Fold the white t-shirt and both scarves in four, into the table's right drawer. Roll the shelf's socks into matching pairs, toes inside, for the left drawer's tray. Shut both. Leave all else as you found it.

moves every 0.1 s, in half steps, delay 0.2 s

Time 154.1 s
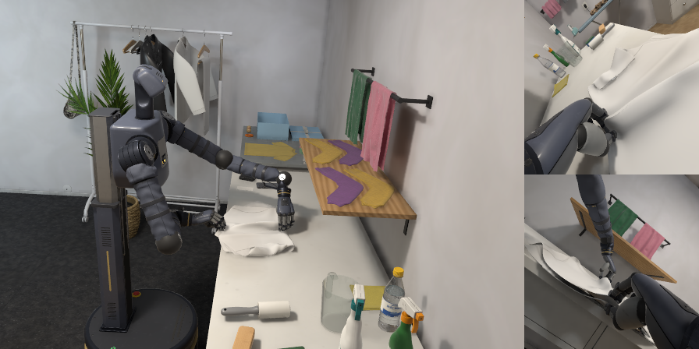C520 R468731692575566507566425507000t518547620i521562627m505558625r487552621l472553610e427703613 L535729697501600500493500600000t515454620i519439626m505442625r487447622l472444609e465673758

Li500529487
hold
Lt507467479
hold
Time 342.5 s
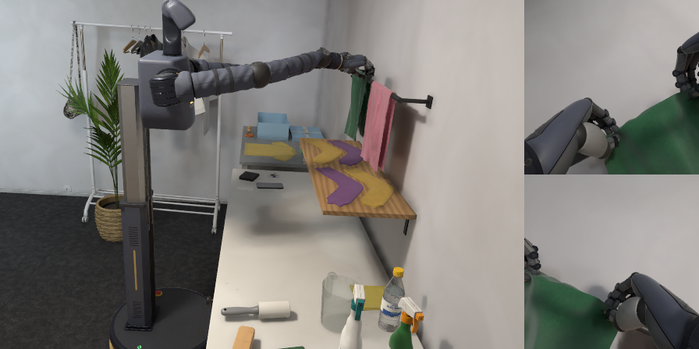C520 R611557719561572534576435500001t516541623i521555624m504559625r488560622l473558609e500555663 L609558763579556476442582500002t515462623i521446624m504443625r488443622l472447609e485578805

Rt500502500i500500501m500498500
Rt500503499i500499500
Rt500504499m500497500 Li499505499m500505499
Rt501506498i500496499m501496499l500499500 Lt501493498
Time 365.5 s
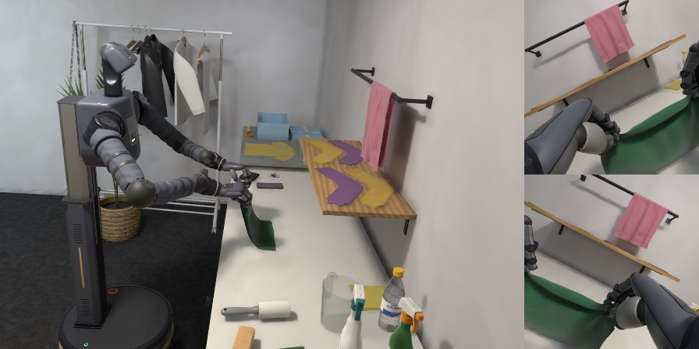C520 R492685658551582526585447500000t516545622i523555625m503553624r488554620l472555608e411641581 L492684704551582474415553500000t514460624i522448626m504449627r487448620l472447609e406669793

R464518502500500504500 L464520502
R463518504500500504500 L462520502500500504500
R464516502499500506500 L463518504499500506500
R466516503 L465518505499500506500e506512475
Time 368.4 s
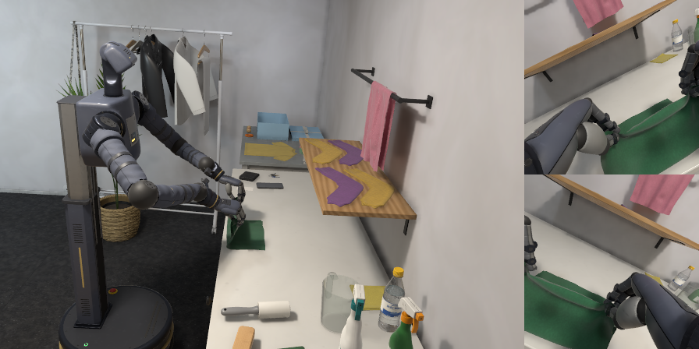C520 R487706659525593526596474501000t516545622i523555626m503553624r488554620l472555608e413643584 L486705704525593474403526500000t514459624i522448626m504449627r487448620l472447609e406671791

R522522504499500508500 L522524502499500510500
R522524502499500510500 L522526502499500510500
R526522503499500510500 L524524502501500510500
R526524503499502510500e506486499 L524524504501500510500
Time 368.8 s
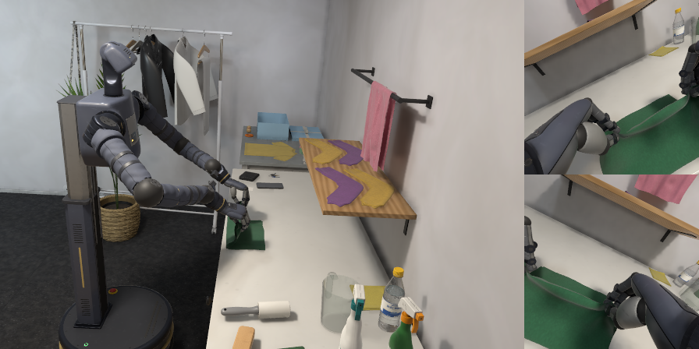C520 R492711659519595526598480501000t516545622i523555626m503553624r488554620l472555608e417643587 L491710704518595474402519500000t514459624i522448626m504449627r487448620l472447609e409669788

R524524504501500510500e508484499 L524524502499500510500
R526522503501500510500 L524524502499500508500
R524522502499500510500 L524524504499500508500
R524522502499500510500t502521490 L524522502499500510500
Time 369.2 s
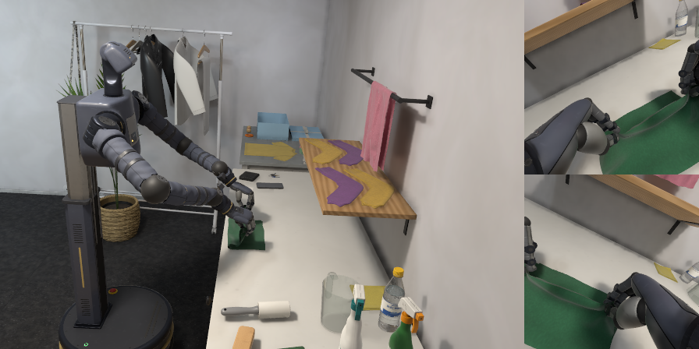C520 R497715658512596526599488500000t516545622i523555626m503553624r488554620l472555608e422641591 L496715704511596474401512500000t514459624i522448626m504449627r487448620l472447609e413668785

R524522504499500510500 L524522504501500510500
R526518503499500510500 L524520502501500510500
R524518502499500510500 L526520503499500510500
R522520502499500510500 L524520504499500510500i497517493
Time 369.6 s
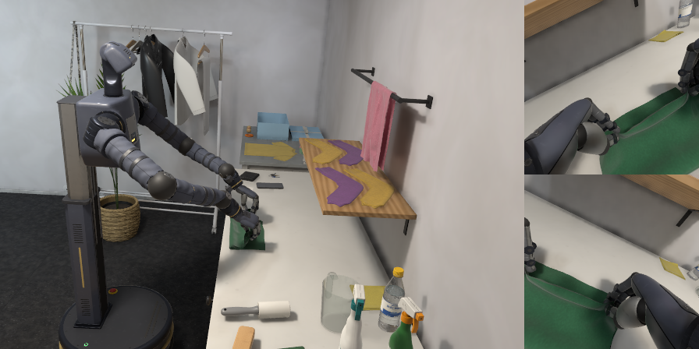C520 R502719658504597526600496500000t516546622i523555626m503553624r488554620l472555608e427639597 L501719704504597474400505500000t514459624i522448626m504449627r487448620l472447609e417667780

R522520504499500510500m501493497 L524518504499500510500m500510495
R522518504499500510500 L524518502499500510500
R522516504499500508500 L522518502501500510500
R518516502499500508500 L520518502501500508500i495514494
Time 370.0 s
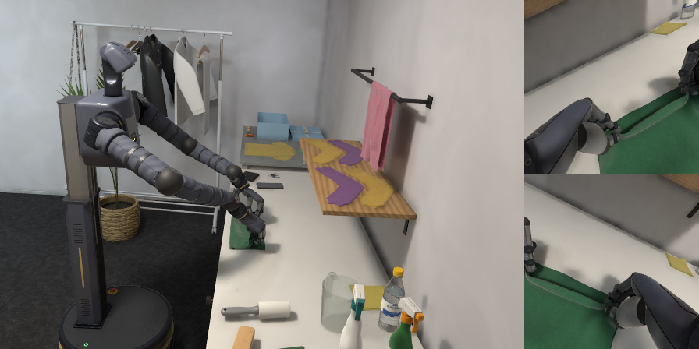C520 R507723659497597526600503500000t516546622i523555626m504553625r488554620l472555608e431638603 L506723704497596474400497500000t514459624i525450626m503449627r487448620l472447609e422665775

R516516502499500508500e509490511 L518516504499500508500
R514514503499500508500e505494509 L518514504499500508500
R514512505499500506500e500504504 L516514504
R510514503499500506500e496510500 L514514503500500504500
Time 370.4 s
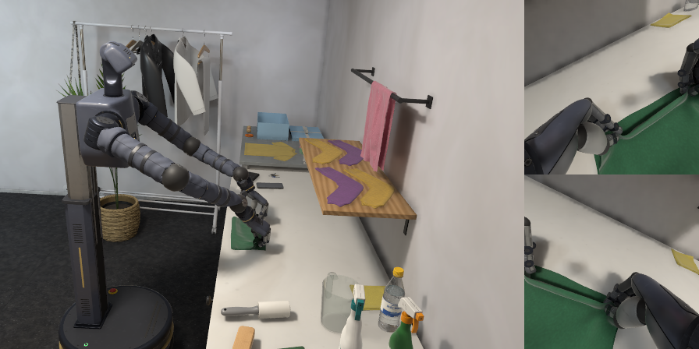C520 R511726659491596526600509500000t517546622i523556626m504553625r488554620l472555608e435637610 L510726704491596474400490500000t514459624i527452625m503449627r487448620l472447609e425662769

R508512503 L512512503500500504500
R502508502500500502500
R498504504
hold
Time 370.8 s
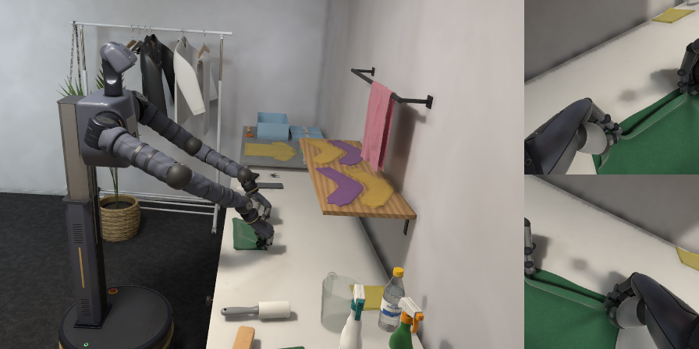C520 R513728658489596526599512501000t517546622i523556626m504553625r488554620l472555608e436638614 L512728704488596474401488500000t514459624i527452625m503449627r487448620l472447609e427661765

L500504504
hold
hold
R494502501 L500504502
R492502499 L500504500
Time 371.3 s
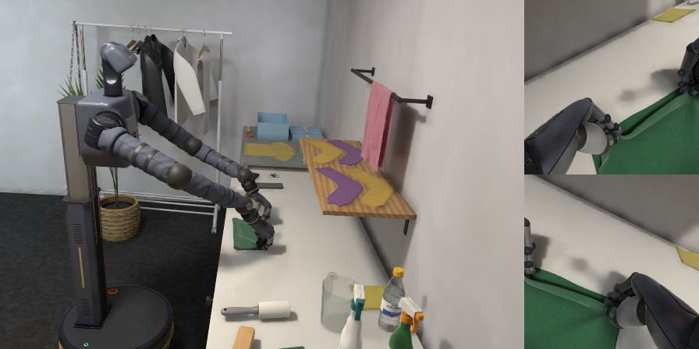C520 R513728659489596526599512501000t517546622i523556626m504553625r488554620l472555608e436638614 L512728704489596474401488500000t514459624i527452625m503449627r487448620l472447609e427661765

hold
R494502501
hold
hold
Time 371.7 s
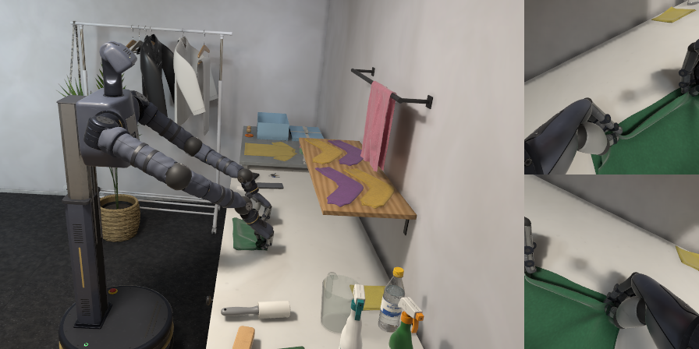C520 R513728658489596526599512500000t517546622i523556626m504553625r488554620l472555608e435638613 L512728704489596474401488500000t514459624i527452625m503449627r487448620l472447609e427661765

R504502502498500504500 L508504503500500504500
R512502503497500506500 L514504503499500506500
R510502505499500506500 L514504503499500506500
R504502504502500504500 L510504503500500504500i493511495
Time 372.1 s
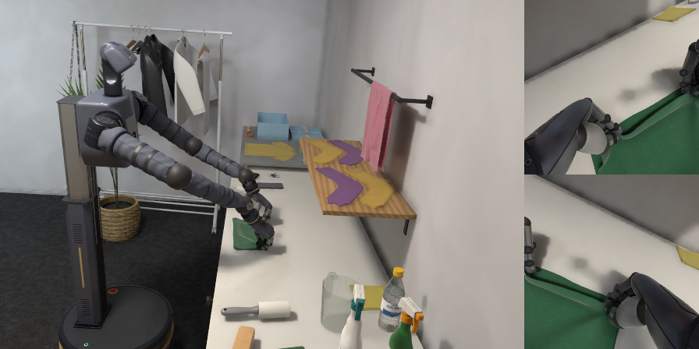C520 R514728658487596525599514500000t517546622i523556626m504553625r488554620l472555608e436639615 L513728704487596474401486500000t514459624i527452625m503449627r487448620l472447609e428660762

R500502502t501514494i497488495m501496498r500501500l500502501 Lt503483493i494507497m502505496r500499501l500499500
Rt499500500i498496498m500501500r500503501l500504501 Lt502493498i495500499m501501498r500498501l500497500
Rt499488502i498505499m500507500r499507501l499508501 Lt503508501i499488501m501491499r500491501l500492500
R498502504498500500500i499502499m500505500r499504501l500505500 Lt503503501i499491502m500498499r500497501l500496500
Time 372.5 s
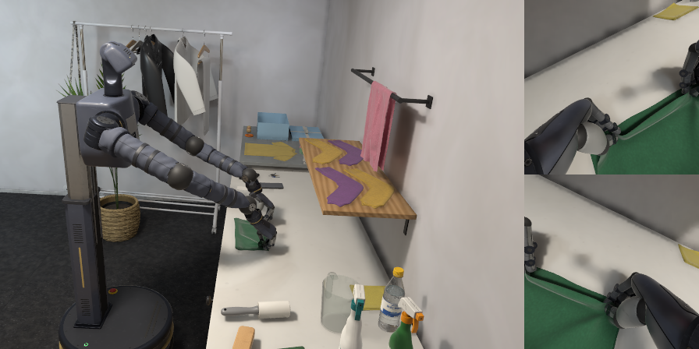C520 R515728658485595526599515500000t516546622i522556626m504554625r488555620l472556609e436639617 L514728704485595474401484500000t512459624i523451625m504447627r487447621l472446609e429659760

Rt499482502i499508499m500511500r500508501l500507500 L500504504500500498500t504512501i499485499m501489499r500490500l500492500
R495500506500500498500t499492501i500504501m500505501r500503500l501503500 Lt501504500i499496498m500498499r500498500l500498500
Rt500492500i500508500m500507500r500507500l500508500 Lt500510500i499492499m500490500r500490500l500491500
R496500504500500498500t500497500i500504500m500503500l500505500 Lt499502500i500499500m500498500r500497500l500496500
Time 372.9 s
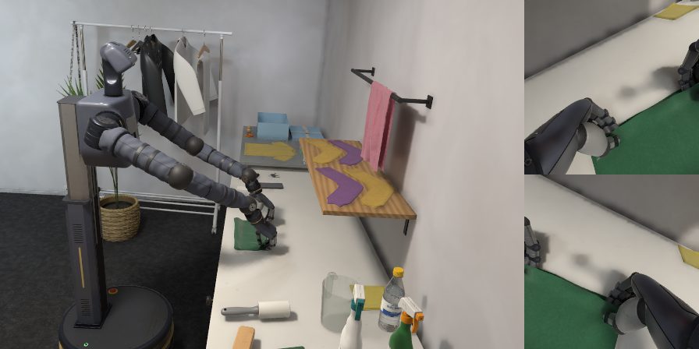C520 R515728658486596526599515500019t515530624i521563625m504563625r488563622l473564609e436639617 L515728704486596474401485500014t516467625i521438625m504439625r487439621l472438609e429659761

R500500504500500496500t500497500i500504500m500504500r500505500l500505500 L502502500498500496500t499506500i500495500m500494500r500494500l500493500
R502502504501500494500t500498500 L506502501499500492500t500503500
R506502505499500492500 L512504503501500492500t500504500i500496500m500496500r500497500l500496500
R510502503499500492500i500501500m500501500r500501500l500501500 L516504504501500492500r500498500
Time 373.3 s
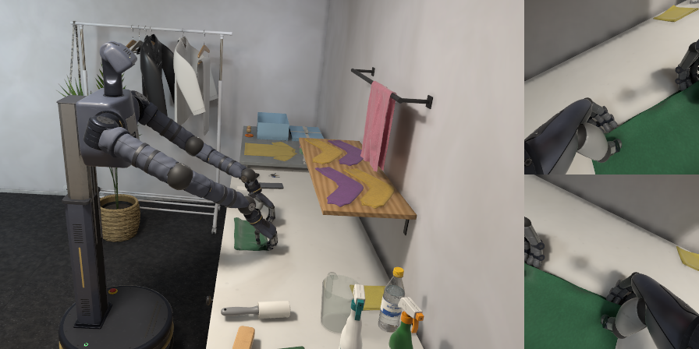C520 R516728658489596526599512500026t515526624i521567625m504568625r487568621l473570609e436639616 L515728704489596474401488500024t515473624i521434625m504434625r487433622l472431609e428660761

R514502503501500492500t500499500 L518502502499500492500
R514502503501500492500t500499500i500501500m500501500r500501500l500502500 L520502502499500490500t500502500i500499500m500499500r500498500l500499500
R511500507501500492500i500501500 L518502502501500490500t500501500r500499500
R507498507499500490500t500496500i500504500m500504500r500504500l500504500 L512502503501500492500t500504500i500497500m500497500r500496500l500496500
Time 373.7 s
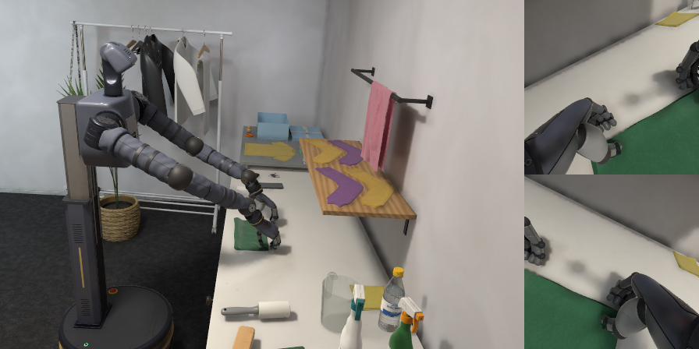C520 R520728658495596526600505500028t515525624i521568625m504569625r487569621l473571609e436641618 L519728704495596474400495500028t515475624i521431625m504431625r487431622l473429609e429659759

R502496504499500488500 L506498503499500490500i500497500m500497500r500497500
R496494502499500488500t500496500i500504500m500504500r500504500l500503500e492490463 L502494504499500488500t500504500i500496500m500497500r500497500
R492486503499500488500t500495500i500505500m500505500r500505500l500504500 L498486502499500488500t500505500i500495500m500495500r500495500l500495500e500500502
R492478503501500488500m500503500r500503500e487488450 L496480502499500488500t500503500i500497500m500497500r500497500l500497500e501500506
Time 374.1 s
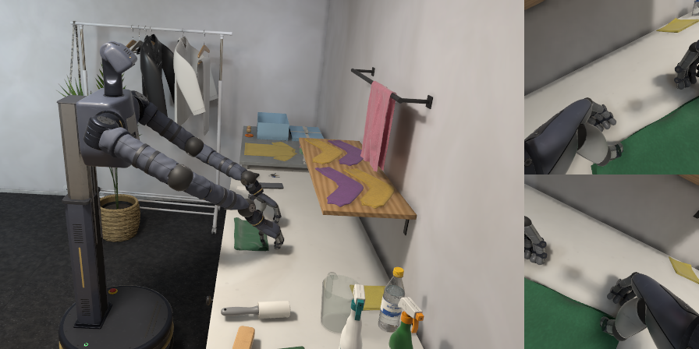C520 R522727658503597525600497500036t515522624i521572625m504572625r487573621l473575609e436640617 L521727704503597474400503500035t515478624i521428625m504428625r487427622l473425609e428660760

R492478503501500492500t500494500i500506500m500506500r500506500l500506500e483490450 L494478503501500490500t500506500i500494500m500493500r500494500l500494500
R490478503501500494500t500496500i500503500m500503500r500503500l500503500e486490454 L490480503t501503500i500497500m500497500r500497500l500497500
R482480502t500493500i500506500m500507500r500507500l500506500e485490452 L486480503t501507500i500493500m500493500r500493500l500493500
R478480502t500497500i500503500m500503500r500503500l499503500 L482482502498500500500t500503500i500497500m500498500r500497500l500497500
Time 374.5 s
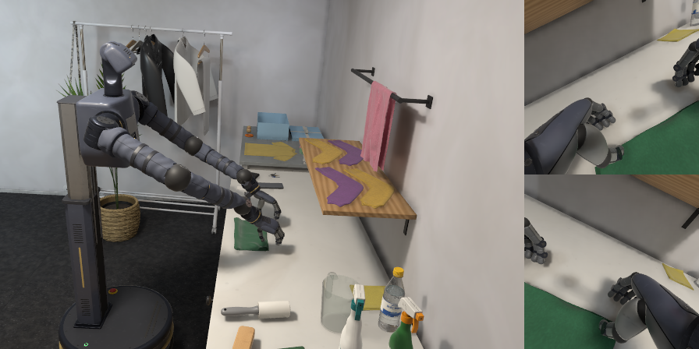C520 R521722658510596526600490500047t515516624i521578625m504578625r487579621l473580610e434639611 L520722704509596475400510500047t515484624i521422625m504422625r487422622l473420609e427661767

R472482503t500493500i500507500m500507500r500507500l500507500 L474482501t500508500i500493500m500493500r500493500l500495501
R466484503t500497500i500503500m500503500r500503500l500503500 L468482503t500503500i500498500m500498500r500498500l500498500
R460482502t500492500i500507500m500507500r500507500l501504500 L464480502t500508500i500492500m500492500r500492500l500493499
R459482504i500505500l500504499 L462484500
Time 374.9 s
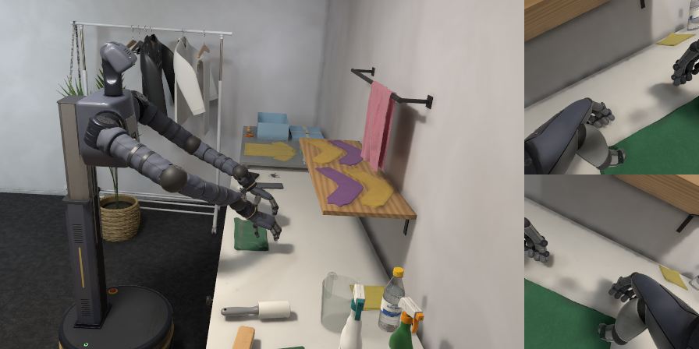C520 R516717658510596526599490500059t514510624i521584625m504584625r487585622l473587610e432637604 L515717704510596474400510500059t515490625i521416625m504416625r487416622l473414610e424662773

R474492503l500504499 L476492502
L492498503
Rl500501500
hold
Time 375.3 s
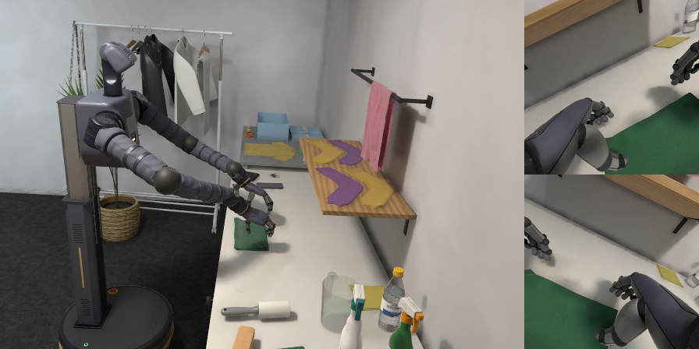C520 R510715658510596526599490500070t514504624i521589626m504589625r487589621l473591609e429637599 L510714704510596474401510500070t515495625i521411625m504411625r487410622l473408608e421663777

hold
hold
hold
L500502500
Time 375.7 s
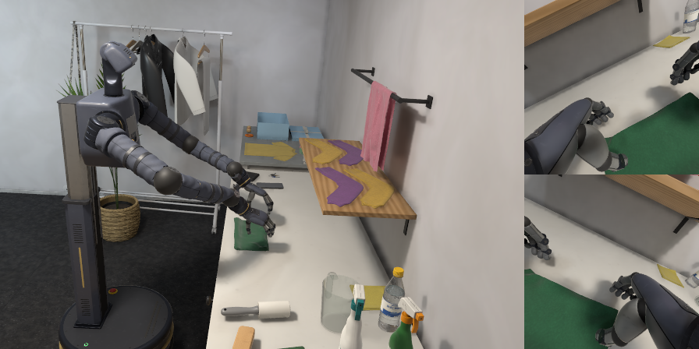C520 R510715658510596526599490500070t514504624i521589625m504589625r487589621l473591609e429637599 L510714704509596474400510500070t515495625i521411625m504411625r487410622l473408608e421663777

hold
L500502502
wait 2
R494514501496500504500t501504500i500499500m500499500r500499500l499499500 L491516507504500504500t500497500i500501500m500501500r500502500l500502501
R488526501491500507500t501511500i500495500m500497500r500496500l499497500 L485528513507500507500t500489500i500505500m500503500r500504500l500504501
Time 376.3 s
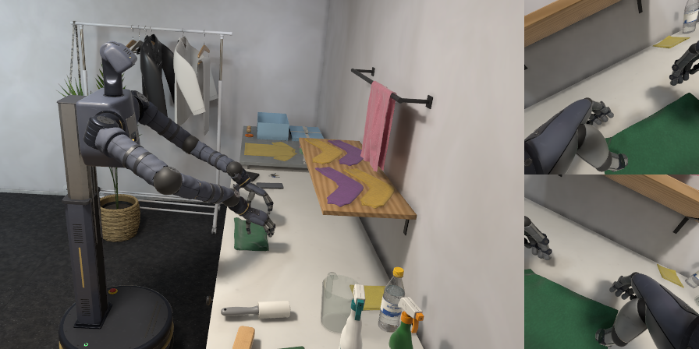C520 R510715658510596526599490500070t514504624i521589625m504589625r487589621l473591609e429637599 L510714704509596474400510500070t515495625i521411625m504411625r487410622l473408608e421663777

R486532501491500507500t501503500i500499500m500499500 L483532514509500507500t500499500i500501500m500501500
R488530501491500507500t500510500i500494500m500496500r500496500l500499499 L483530512509500507500t500491500i500505500m500504500r500504500l500504500
R488528503491500507500t500499500i500497500l499503499e499496494 L485530509507500509500t500501500i500503500
R492526503491502507500t500506500m500498500r500497500l499501499 L489528507507500509500t500495500m500502500r500503500l500502500
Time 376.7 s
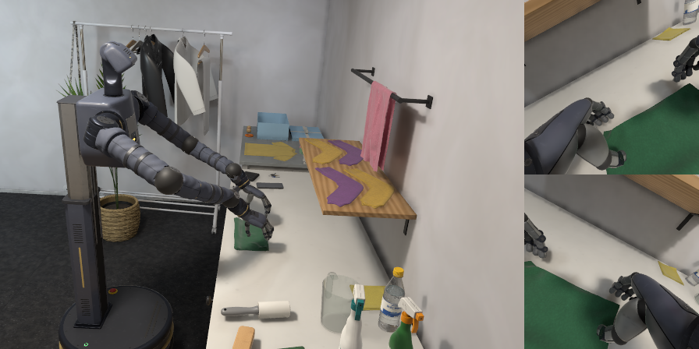C520 R508720657506598521600494501061t515511624i521586626m504587625r487586621l473585610e430638601 L507719706506598479400506500062t515490625i521413625m504413625r487414622l473412609e421664777

R496526502493502507500t500513498i500493499m500496499r500498500l499501498 L495526506505500507500t501486498i500508499m500504499
R498526504495500506500t500498500i500499500m500498500l499501499 L498526504504500504500t500498500i500502500m500501500
R498526502l499502499 L498526502t500504500m500502500
R496526502l500502499 L498524502
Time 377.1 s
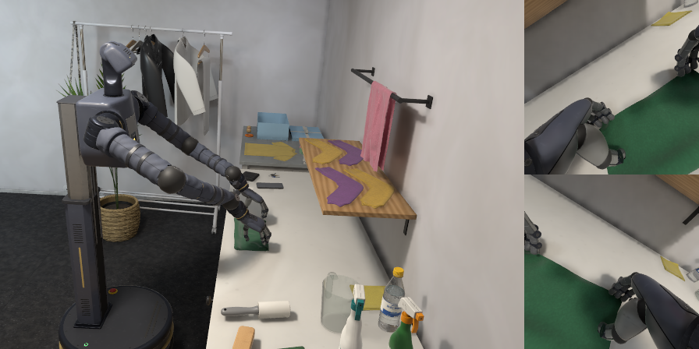C520 R507725657501599516600499500047t515520624i521580625m504583625r487583621l473583611e432638605 L505724707500599484400500500048t515481624i521420625m504417625r487417622l473415609e421665775

R498520502t500496500 L498520502i500498500
R500514504 L500518502i500499500
R500510504 Lt500501500
R498508502 L500506504
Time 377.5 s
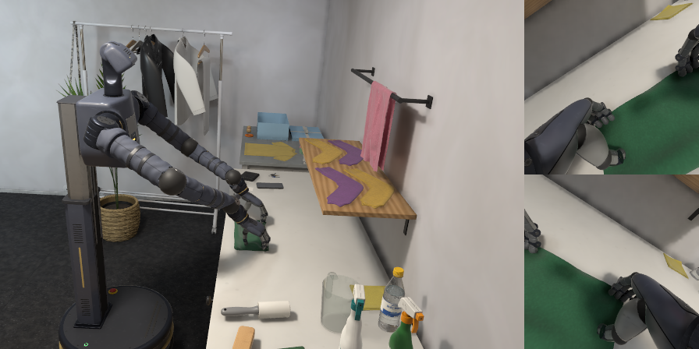C520 R506729657500599515600500500056t515511624i521582626m504583625r487583621l473585609e432641606 L504729707500599484400500500055t515488625i521418625m504417625r487417622l473415609e421666773

R496506502 L498506504e514494475
R494506501m501500500 L496506504
R490506501 L492506503
R484506502 L486504503
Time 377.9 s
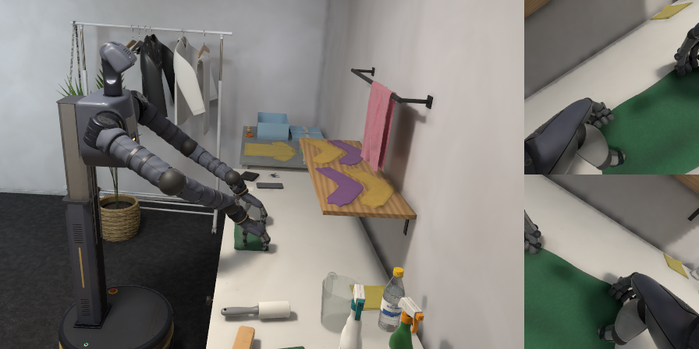C520 R506729657501599515600499500056t515511624i521582626m504583625r487583621l473585609e431641606 L504729707500599485400500500056t515488625i521418625m504417625r487417622l473415609e421665774

R478506504 L482504502
R472506503 L478504502
R470506501m499498501 L476504502
R468506501e482494462 L474504501m500501501
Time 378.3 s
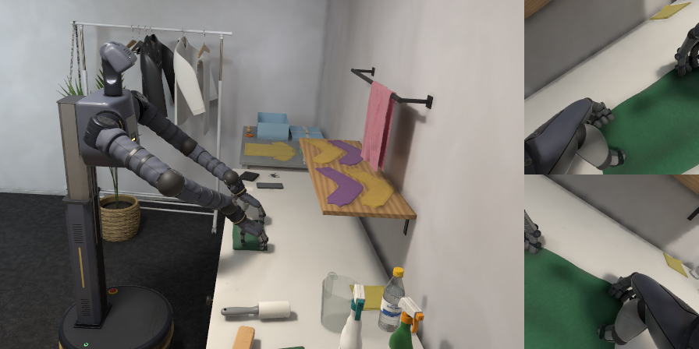C520 R503729657501599515600499500056t515511624i521582626m505583625r487583621l473585609e430641603 L501729707500599485400500500056t515488625i521418625m504417625r487417622l473415609e419666776

R466506501 L472504501
R464506500 L470506501
R462508502m500498500 L470506503m501502500
R464508502 L470506501
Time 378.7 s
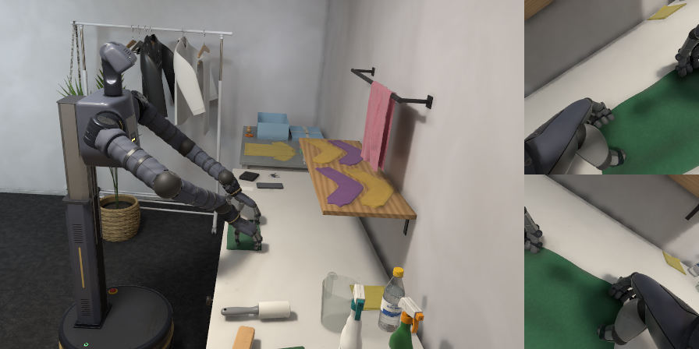C520 R496729657501599515600499500056t515511624i521582626m504583626r487583621l473585609e427641599 L495729707500599485400500500056t515488625i521418625m504417626r487417622l473415609e416668780

R466506501 L472506501
R468506501 L476504502
R472506501 L478504502m499501500
R476506502 L480506502m499501499
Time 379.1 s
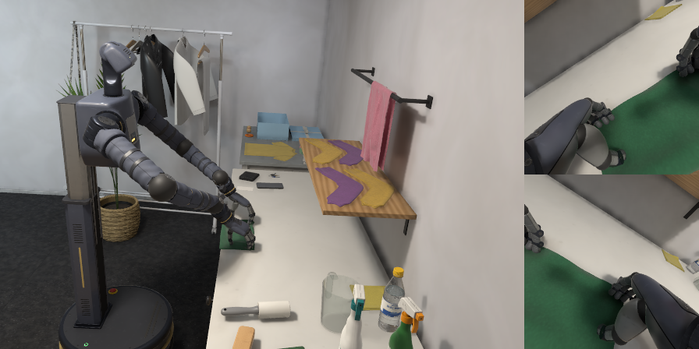C520 R489729657501599515600499500056t515511624i521582626m504582625r487583621l473585609e424643596 L489729707500599485400500500056t515488625i521418625m505418626r487417622l473415609e412670782

R480508502 L484506502
R486508503 L490504503
R490508503 L496504504m500499500
L498504502
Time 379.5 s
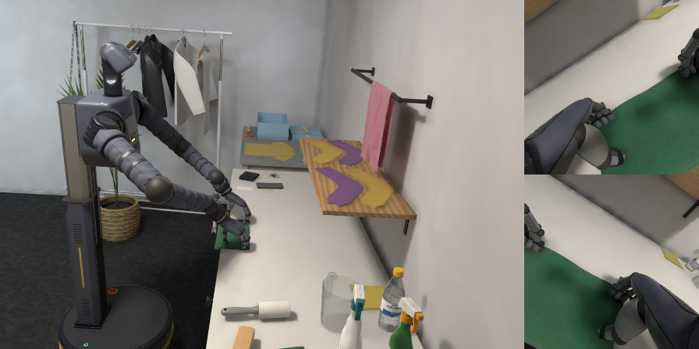C520 R485729657501599515600499500056t515511624i521582626m504582625r487583621l473585609e422643594 L485729707500599485400500500055t515488625i521418625m504419625r487417622l473415609e411671784

R496504502500500500500m500499500 L500502502500500500500
R498500502 L500498502500500498500e516500475
R498492502498500498500 L498488502500500496500e516498479
R500480502499500494500 L496480502501500494500
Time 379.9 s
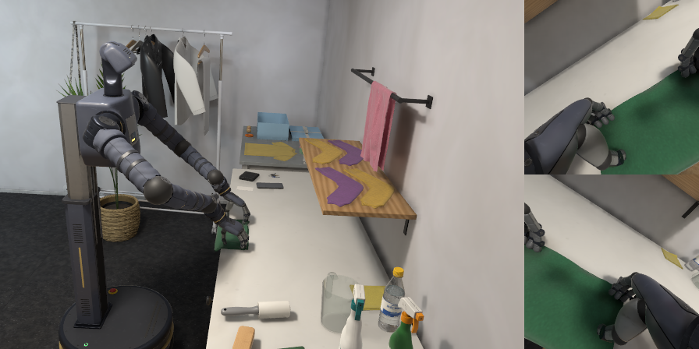C520 R484729657502599515600498500056t515511624i521582626m504582625r487583621l473585609e422644593 L484729708500599485400500500056t515488625i521418625m504418625r487417622l473415609e411670785

R500474504501500492500m500501500e479484466 L496476502501500492500
R498472504501500490500t500499500i500501500m500502500r500501500e477484464 L498474504499500488500t500501500i500499500m500499501r500499500
R500468502499500486500e473490463 L500470504500500484500
R504466502500500482500i500502500m500502500l500501500e470492461 L502468502500500482500t500502500m500499500l500499500
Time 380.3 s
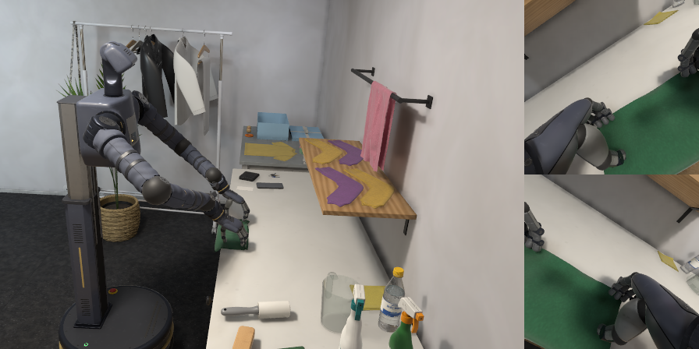C520 R484725657506599515600494500056t515511624i521582626m504582625r487583621l473585609e421642591 L484724707506599485400506500056t515488625i521418625m504418625r487417622l473415609e410670787

R508462503500500480500t500499500r500501500 L506462503500500482500i500499500m500499500
R510458505500500480500t500499500r500501500 L510460503500500482500i500499500r500499500l500499500
R512454503500500480500l500501500 L512456503500500480500m500499500
R512456503502500482500t500499500 L510456503500500482500
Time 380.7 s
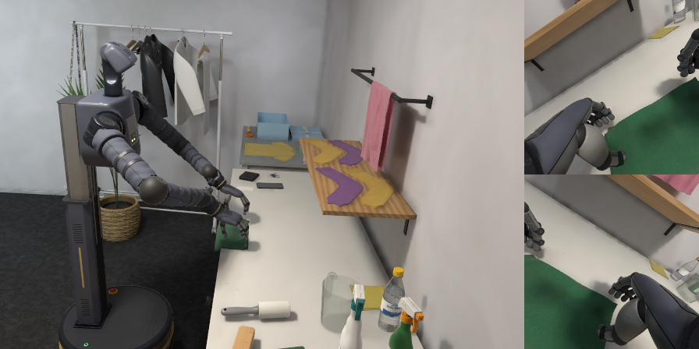C520 R485716657519597515598480500058t515510624i521584626m504584625r487584621l473586609e419642588 L485716707519597485402519500058t515490625i521417625m504417625r487416622l473414609e408670789

R508472503501500490500 L506472503499500490500
hold
hold
hold
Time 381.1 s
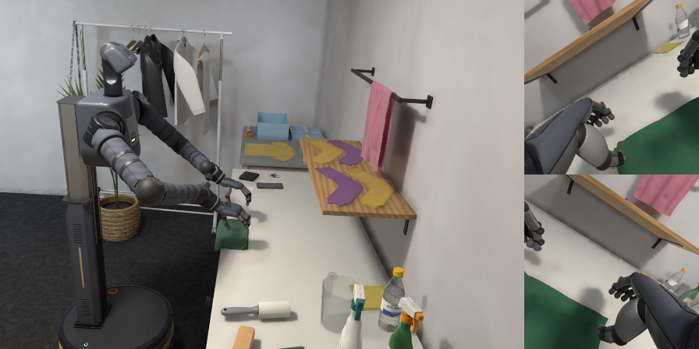C520 R487708657529595515596471500059t515510624i521584626m504584625r487584621l473587609e417641587 L487708707529595485404529500059t515490625i521416625m504416625r487415622l473413609e408669790

R502502504
R502502504
R504502504 L502506504
R504502504
R504502504
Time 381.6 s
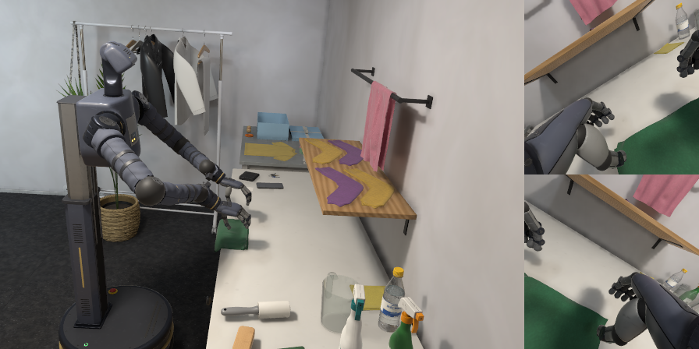C520 R487708657529595515596471500059t515510624i521584626m504584625r487584621l473587609e418641587 L487708707529595485404529500059t515490625i521416625m504416625r487415622l473413609e408669790

hold
hold
hold
R500496504e482484476 L500498504e519496470
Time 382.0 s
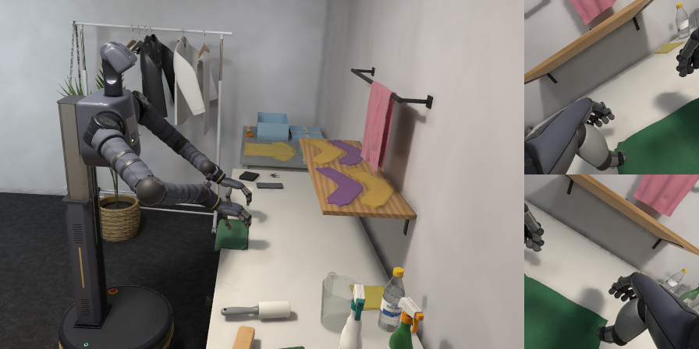C520 R488709657529595515596471500059t515510624i521584626m504584625r487584621l473587609e418641587 L487708708529595485404529500059t515490625i521416625m504416625r487415622l473413609e408669790

R500484504e482472476 L500486504e519486470
R500472504e480462476 L500472504e519474468
R500464502e478456474 L500464502e517468468
R500454502e478448474 L500454502e519464468
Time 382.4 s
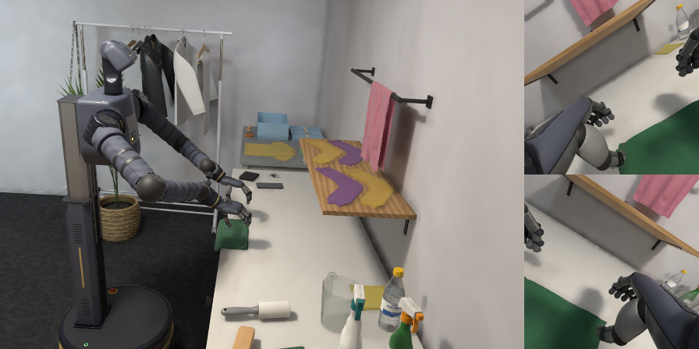C520 R488705658529595515596471500059t515510624i521584626m504584625r487584621l473587609e418637587 L487704708529595485404529500059t515490625i521416625m504416625r487415622l473413609e408665791

R500450502e479448472 L500452502e519464468
R502456502e478450474 L502458504e517466468
R502460504e478452474 L502462504e517466466
R502464504e478454476 L500466504e517466466
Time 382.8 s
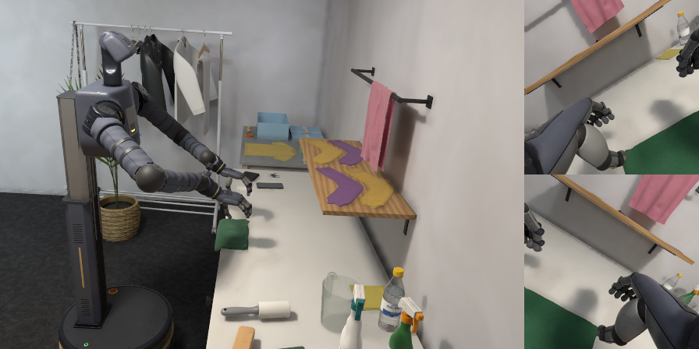C520 R488694657529595515596471500059t515510624i521584626m504584625r487584621l473587609e418628587 L487694707529595485404529500059t515490625i521416625m504416625r487415622l473413609e408656791

R502464504e476454474 L500466504e517466466
R500462502e476452474 L500464502e518468464
R500460502e477450472 L500462502e518468464
R502460502e476450474 L500462502e518466464
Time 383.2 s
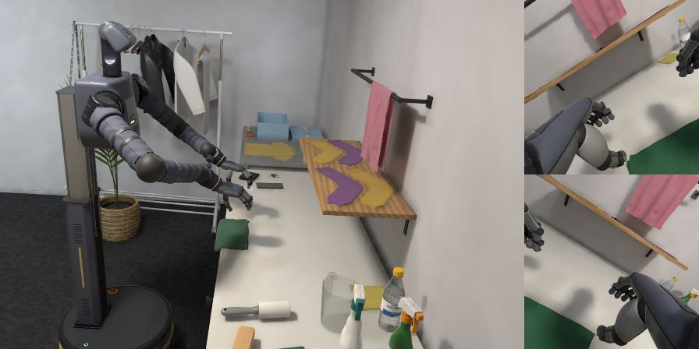C520 R488686657529595515596471500059t515510624i521584626m504584625r487584621l473587609e418619587 L487685708529595485404529500059t515490625i521416625m504416625r487415622l473413609e408647791

R502458504e476450474 L500460504e517464466
R502460504e476450474 L500462504e518464464
R500460504e476448474 L500462504e520464464
R500460504e477448472 L502460504e520464464
